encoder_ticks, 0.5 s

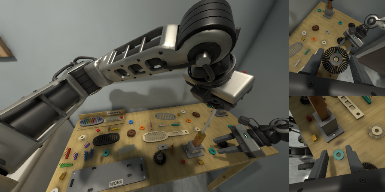R joints 90 67 -117 93 -43 52 -90, 421 -252 814, 0 67 -74, 100 0 0, 38. L joints 91 6 -66 110 -115 87 51, 383 -129 1080, 44 -50 -74, -75 -66 0, 56. Torso joints 357. Base. Camera 126 19 1247, 80 17 -58, 21 -98 0
3068,2812,721,3111,1556,2645,1019,38,3082,2117,1297,3303,743,3038,2632,56,357,0,0,2048

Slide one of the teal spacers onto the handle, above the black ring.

3000,2776,727,3080,1570,2598,979,38,3070,2078,1264,3223,709,2997,2602,54,357,0,0,2048
